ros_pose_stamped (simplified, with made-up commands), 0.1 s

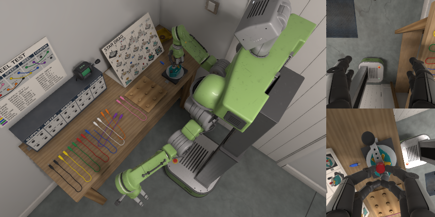R 469 -201 127, 0 0 -100, -96 29 0, 16, tips 18 -15 146, 18 16 146, -18 5 142, -18 -6 142. L 151 567 152, 1 -1 -100, 100 0 1, 126, tips 18 74 147, 18 -74 147, -18 -74 147, -18 74 147. Base. Camera -26 639 1309, 26 -39 -88, -79 -62 4
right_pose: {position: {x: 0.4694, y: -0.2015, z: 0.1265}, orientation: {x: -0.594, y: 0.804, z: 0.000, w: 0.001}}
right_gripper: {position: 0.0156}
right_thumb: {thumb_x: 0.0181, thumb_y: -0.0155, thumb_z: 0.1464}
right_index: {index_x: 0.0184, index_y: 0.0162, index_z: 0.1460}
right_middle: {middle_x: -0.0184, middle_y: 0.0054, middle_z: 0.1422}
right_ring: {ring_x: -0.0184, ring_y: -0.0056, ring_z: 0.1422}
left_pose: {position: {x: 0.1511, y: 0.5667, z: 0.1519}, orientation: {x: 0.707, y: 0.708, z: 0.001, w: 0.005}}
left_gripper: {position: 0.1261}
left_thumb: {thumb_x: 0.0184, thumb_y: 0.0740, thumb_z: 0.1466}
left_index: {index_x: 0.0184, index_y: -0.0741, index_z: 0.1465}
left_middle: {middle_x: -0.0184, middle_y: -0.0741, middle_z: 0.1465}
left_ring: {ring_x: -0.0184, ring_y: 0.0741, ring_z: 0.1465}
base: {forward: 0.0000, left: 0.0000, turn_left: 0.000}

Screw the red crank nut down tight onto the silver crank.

right_pose: {position: {x: 0.4764, y: -0.2061, z: 0.1270}, orientation: {x: -0.362, y: 0.932, z: 0.003, w: 0.002}}
right_gripper: {position: 0.0011}
right_thumb: {thumb_x: 0.0183, thumb_y: 0.0016, thumb_z: 0.1391}
right_index: {index_x: 0.0184, index_y: -0.0071, index_z: 0.1348}
right_middle: {middle_x: -0.0184, middle_y: -0.0072, middle_z: 0.1351}
right_ring: {ring_x: -0.0184, ring_y: 0.0071, ring_z: 0.1351}
left_pose: {position: {x: 0.1506, y: 0.5667, z: 0.1519}, orientation: {x: 0.707, y: 0.708, z: 0.001, w: 0.005}}
